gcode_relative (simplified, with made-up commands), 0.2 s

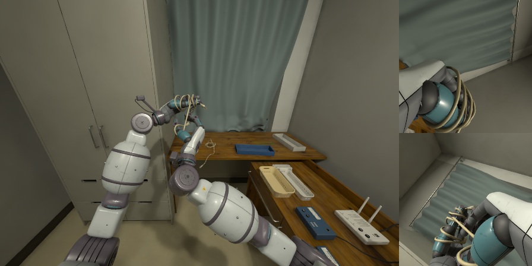R 719 72 603, 74 54 40, 47 -84 26, 29, tips 20 34 153, 30 84 154, 6 84 154. L 784 12 675, -7 -96 26, -100 7 -2, 0, tips 14 -48 154, 30 -58 153, 7 -61 154. Base. Head 0 23. Camera 179 0 769, 92 0 -39, 0 -100 0

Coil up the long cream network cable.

T1 G91 G1 X7.5 Y-0.6 Z-0.5 A-5.0 B3.2 C1.7 S51.2
T1 M100 (thumb) 0.4 -9.4 -1.7
T1 M100 (index) 0.0 7.1 0.0
T1 M100 (middle) 0.0 7.8 -0.8
